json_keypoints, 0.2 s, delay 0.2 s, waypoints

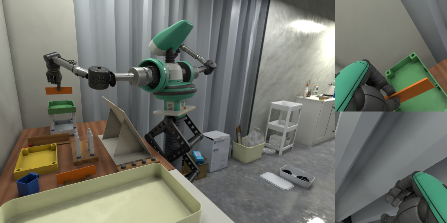R 290 -464 462, 1 0 -100, 91 -40 1, 20, tips 15 29 124, 21 65 126, 4 64 125, -12 65 121, -27 67 109. L 564 450 308, 10 -7 -99, -88 47 -12, 0, tips 16 -37 124, 17 -50 125, 6 -45 63, -10 -43 56, -22 -42 51. Base. Camera -577 1099 479, 47 -85 -25, -87 -50 4
{"right": {"points": [287.8, -464.4, 582.1, 271.2, -455.9, 461.9, 307.9, -472.2, 462.4], "thumb": [14.7, 29.0, 124.5], "index": [20.6, 64.6, 125.9], "middle": [4.1, 63.7, 124.9], "ring": [-12.4, 64.7, 121.3], "little": [-27.3, 66.8, 109.2]}, "left": {"points": [551.9, 457.9, 427.2, 555.6, 454.7, 306.9, 573.1, 445.4, 309.4], "thumb": [15.6, -37.3, 124.3], "index": [16.9, -50.4, 125.2], "middle": [6.3, -44.8, 62.6], "ring": [-9.9, -42.9, 56.1], "little": [-22.0, -41.6, 50.8]}, "base": [0.0, 0.0, 0.000]}

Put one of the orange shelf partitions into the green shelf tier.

{"right": {"points": [288.6, -464.9, 581.3, 271.1, -456.4, 461.2, 308.0, -473.3, 461.4], "thumb": [13.9, 28.7, 123.6], "index": [20.6, 65.3, 125.4], "middle": [4.1, 63.8, 124.8], "ring": [-12.3, 64.7, 121.3], "little": [-28.0, 66.0, 109.0]}, "left": {"points": [632.3, 408.3, 393.1, 635.5, 406.6, 272.7, 653.8, 397.9, 275.1], "thumb": [18.0, -48.2, 120.5], "index": [17.4, -48.3, 123.2], "middle": [6.3, -44.8, 62.5], "ring": [-10.0, -43.1, 56.0], "little": [-21.7, -41.6, 50.7]}}
